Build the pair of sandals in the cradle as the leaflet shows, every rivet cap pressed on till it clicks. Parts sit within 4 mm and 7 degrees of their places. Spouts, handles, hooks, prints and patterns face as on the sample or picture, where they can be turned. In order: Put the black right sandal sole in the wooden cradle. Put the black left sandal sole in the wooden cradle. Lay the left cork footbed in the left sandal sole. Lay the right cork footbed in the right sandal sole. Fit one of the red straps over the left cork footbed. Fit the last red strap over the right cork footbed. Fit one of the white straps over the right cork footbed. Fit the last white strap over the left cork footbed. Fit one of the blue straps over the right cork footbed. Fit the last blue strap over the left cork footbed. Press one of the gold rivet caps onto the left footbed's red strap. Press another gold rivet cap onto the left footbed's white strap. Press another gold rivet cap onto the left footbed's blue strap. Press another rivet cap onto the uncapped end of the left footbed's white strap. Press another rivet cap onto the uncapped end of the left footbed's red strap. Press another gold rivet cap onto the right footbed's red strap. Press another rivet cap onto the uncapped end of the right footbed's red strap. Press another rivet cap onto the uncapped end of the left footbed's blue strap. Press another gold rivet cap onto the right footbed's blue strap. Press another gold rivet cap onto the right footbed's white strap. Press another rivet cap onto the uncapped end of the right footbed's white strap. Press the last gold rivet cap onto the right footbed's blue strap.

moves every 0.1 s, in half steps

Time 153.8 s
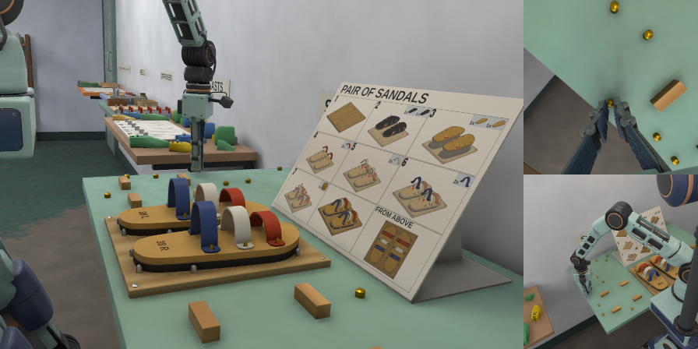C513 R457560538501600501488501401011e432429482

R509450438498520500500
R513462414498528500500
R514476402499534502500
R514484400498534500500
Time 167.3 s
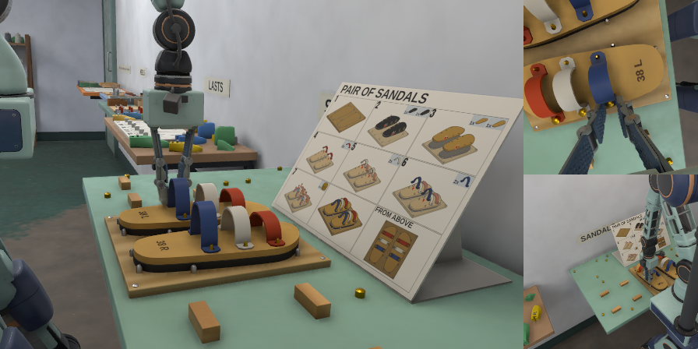C513 R459555445501600500409501458021e436401437

R499480502
R495458505
R477464531498500500500
R458484562496500499500
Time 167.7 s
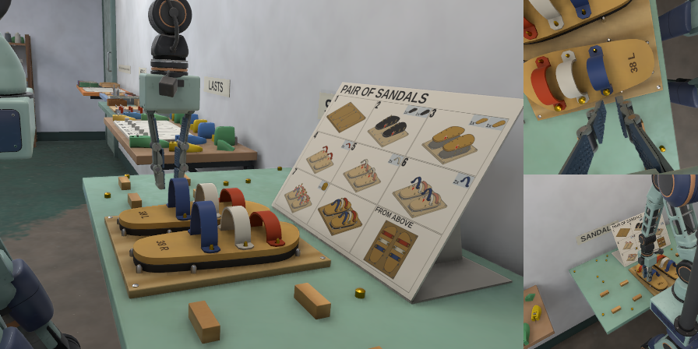C513 R456549450501600500409500458021e428397437

R441504579496500499500
R433514579496500499503
R429520569496500499500
R419520564497500497500
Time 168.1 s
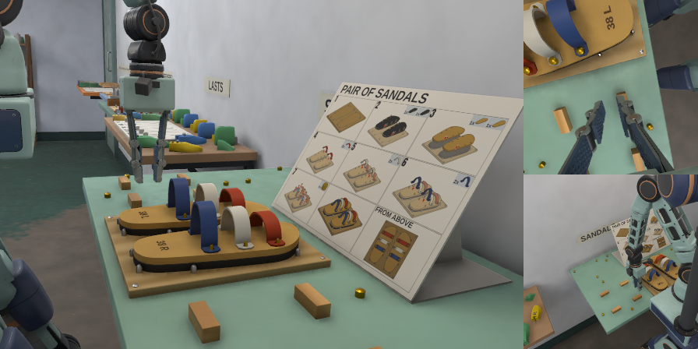C513 R441552466502600496409500458024e418398452

R413520555497500497500
R411518547498500499500
R417516539498500500500
R433512527498500500500
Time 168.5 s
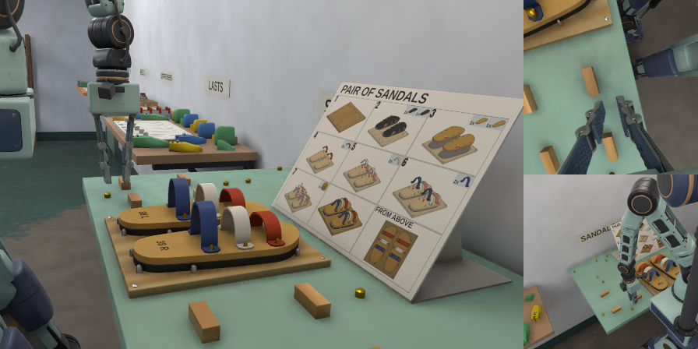C513 R422556476504600493409501458024e404401463

R458508515498500500500
hold
hold
hold
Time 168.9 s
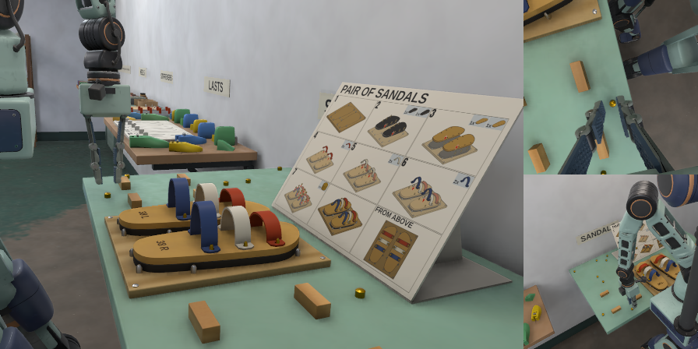C513 R418556477504600492409500458024e400402466

R498510500
R498522500
R500526500
R500526500
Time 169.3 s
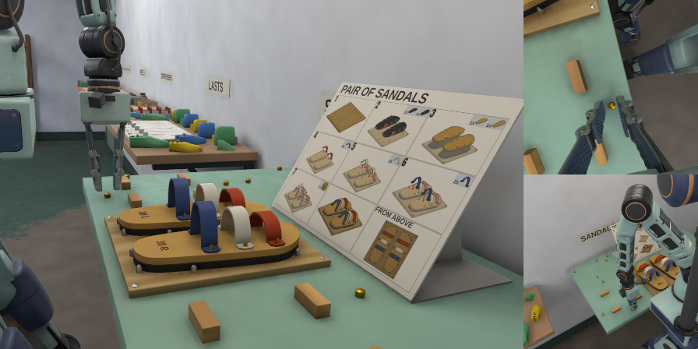C513 R418561477504600492409500458024e402405469

R500522500
R500516500
R500508500
hold
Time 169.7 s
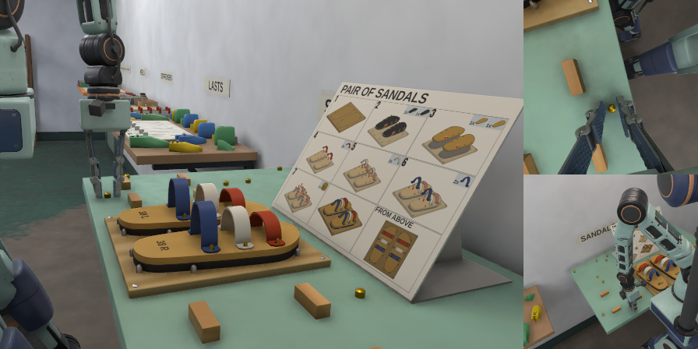C513 R418564477504600492409500458024e404408473

hold
R500500500500500500476
hold
hold
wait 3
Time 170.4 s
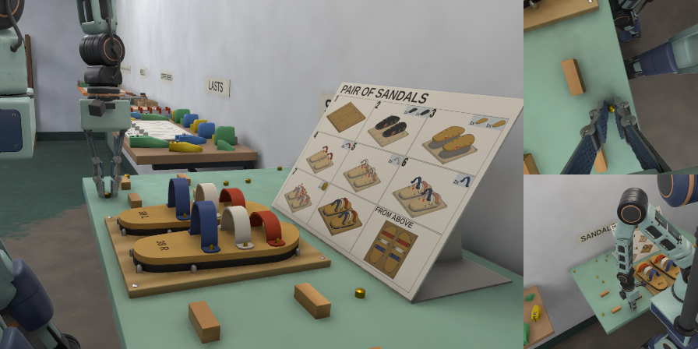C513 R418564477504600492409500458012e404408473

hold
hold
R500486500
R502464500
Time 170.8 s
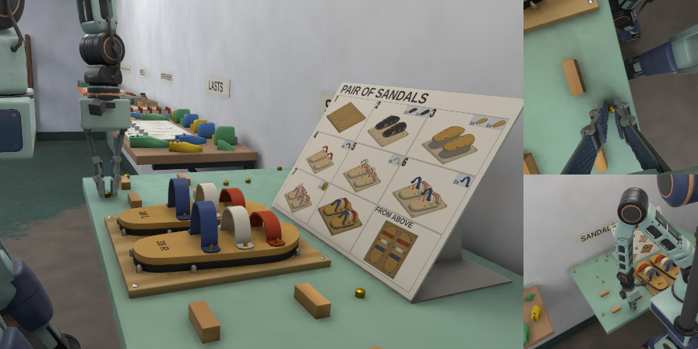C513 R418563477504600492409500458012e403407471

R513444493
R532434482
R556442469e517460428
R576456458e534472440
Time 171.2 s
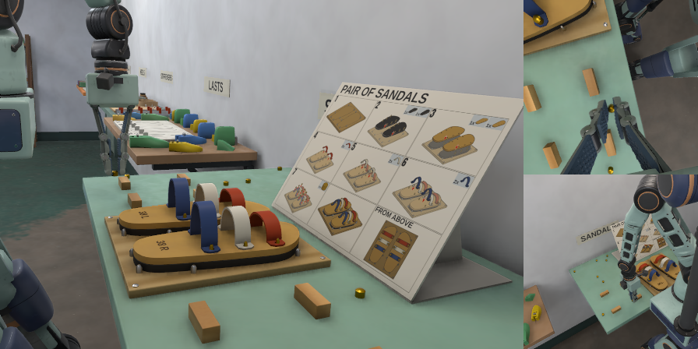C513 R425550474504600493409500458012e403397457

R585470454e536484456
R587476453e534490465
R588478449e533494467
R586480448e530496470
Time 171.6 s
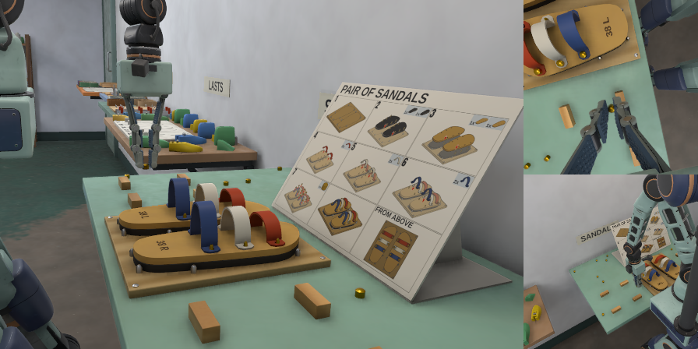C513 R444543463503600493409500458012e411394447

R585480446e528498472
R583478444
R582478440
R577478437
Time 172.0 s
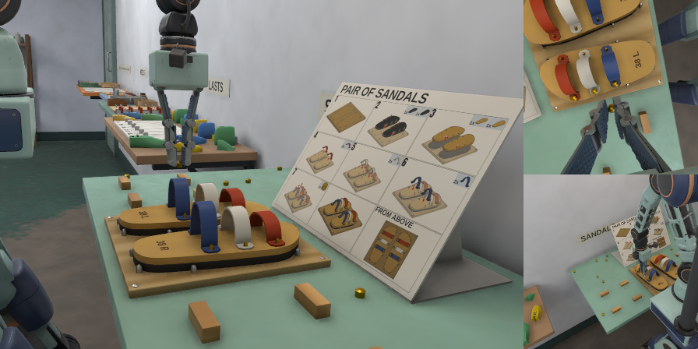C513 R463539450504600493409500458012e417394440

R571478431
R566480426
R553504431
R539544441
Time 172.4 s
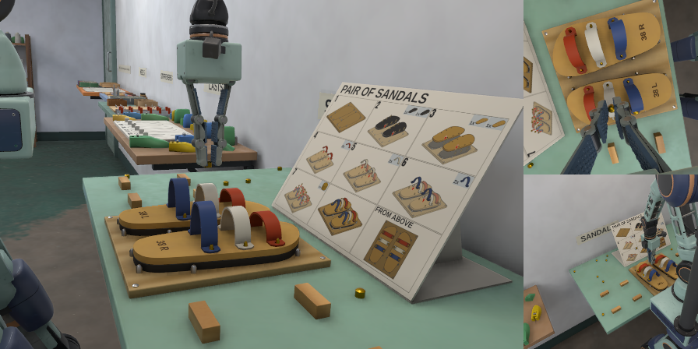C513 R477536434504600493409500458012e424395435

R523570461
R512570483500498500500
R503550495
R498522500500500498500
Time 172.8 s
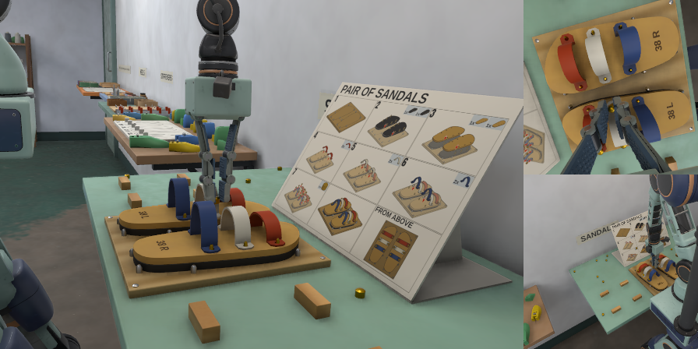C513 R481550429503600493410500457012e438402437

hold
hold
hold
R500502500
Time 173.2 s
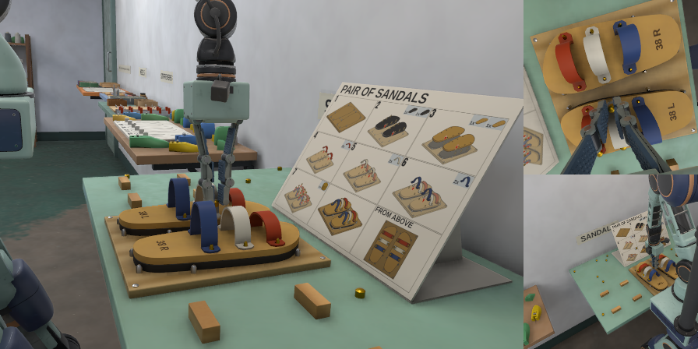C513 R480550429504600492409500458012e438402437

R499506502
R497510503
R499510502
R500510500
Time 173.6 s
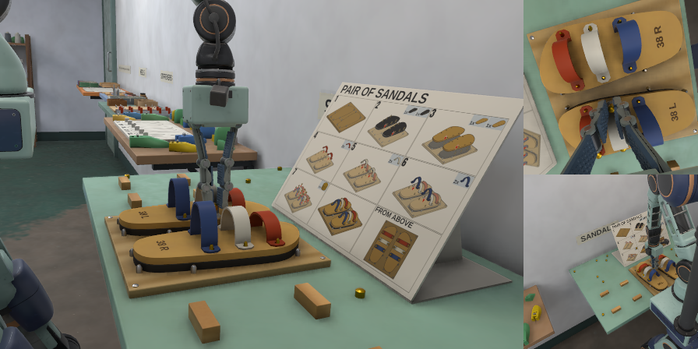C513 R480552430504600492409500458012e439403438

R500510500
R500510500
R500510500
R500512500
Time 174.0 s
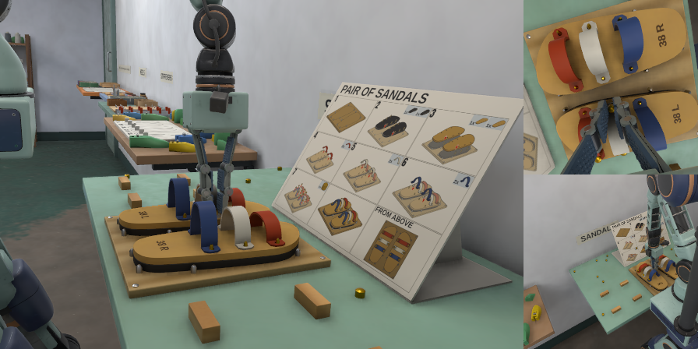C513 R480554429504600492409500458012e441404438

R500512500
R500516500
R498520500
R498524500
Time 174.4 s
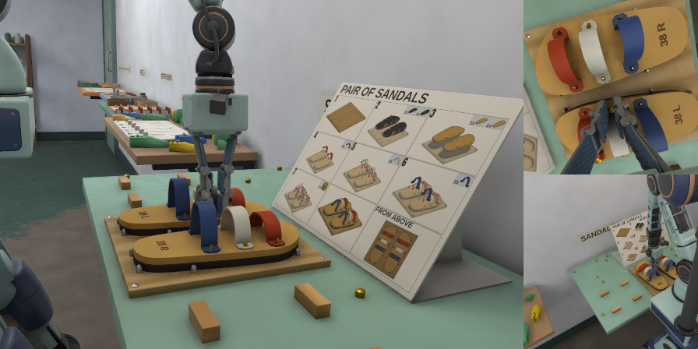C513 R480555429504600493409501458012e442405438

R498526500
R500500500
hold
hold
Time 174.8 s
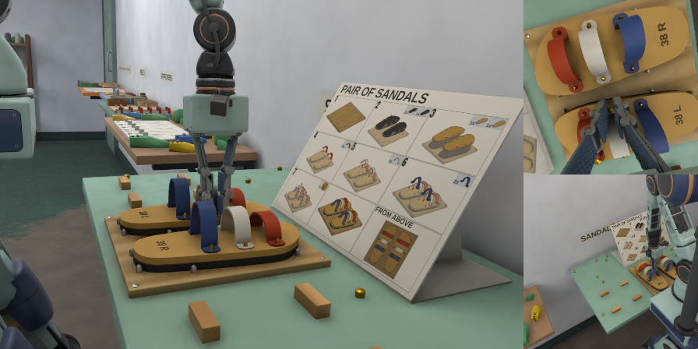C513 R480555429504600492409500458012e442405438

hold
hold
hold
R500498500500500500510
R498498500500500500509
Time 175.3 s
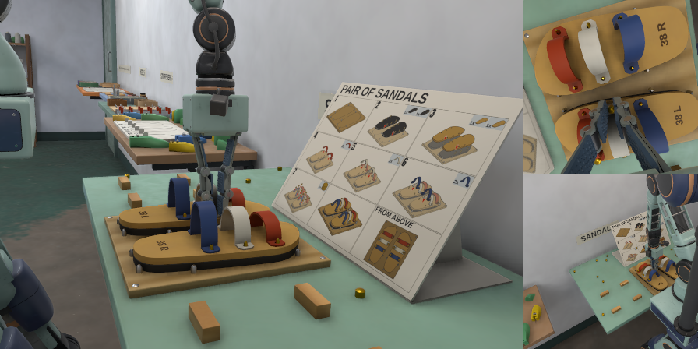C513 R480555429504600492409500458015e442405438

hold
hold
R500494500
R500472500
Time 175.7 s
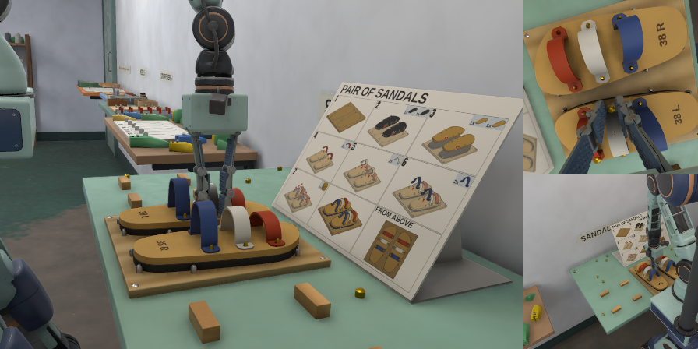C513 R480555429504600492409500458021e441405438

R504448507
R511432528500494498500
R522430554499486496500
R530450579497482497500
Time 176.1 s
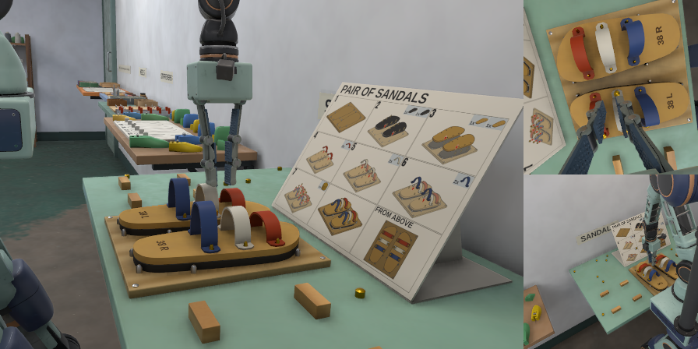C513 R482541436506600493412502453021e430398438

R537476592497480495503
R541494599496478493500
R542500601496476493500
R542504601496474493500
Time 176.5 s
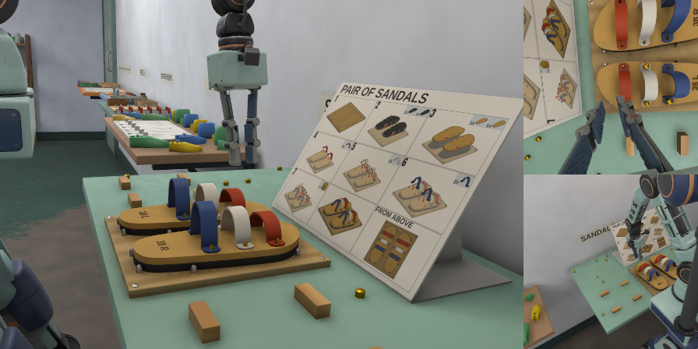C513 R491538457512599491421504439024e428401448

R545506598496476493500
R547508596496476493500
R551512595496474493500
R554516592494474493500
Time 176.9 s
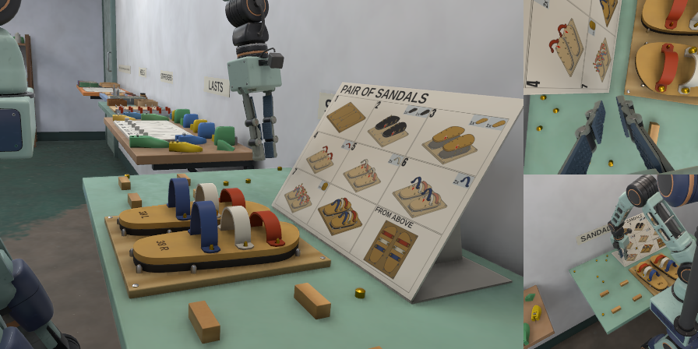C513 R501539479518598490434505425024e432409460

R558520591494474491500
R561524586494472491500
R566528580494472491500
R573534568494474491500
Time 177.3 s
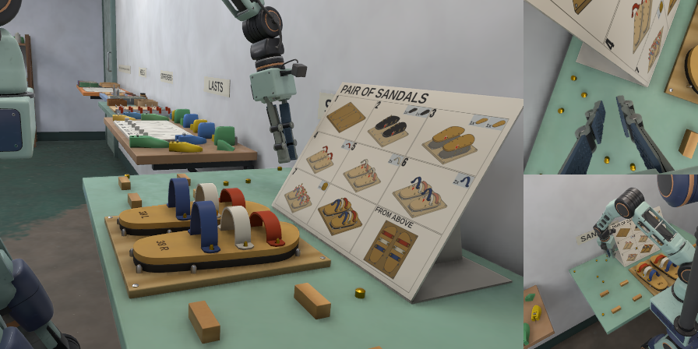C513 R515544498526596488451503413024e438422471

R580538554494476493500
R592538529496482493500
R596536505497488495500
R586530489499492496500
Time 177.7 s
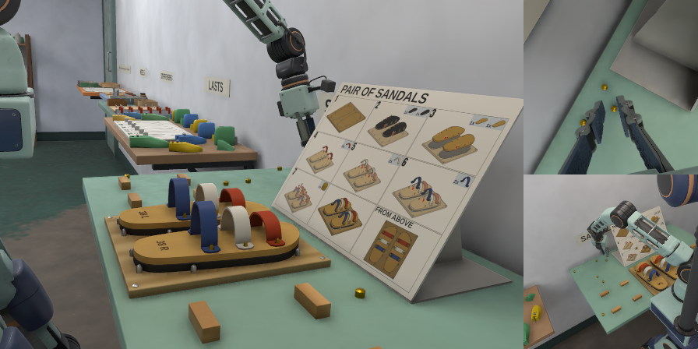C513 R533553505531594488464500407024e449439475

R567522481
R538510486
hold
R500500500
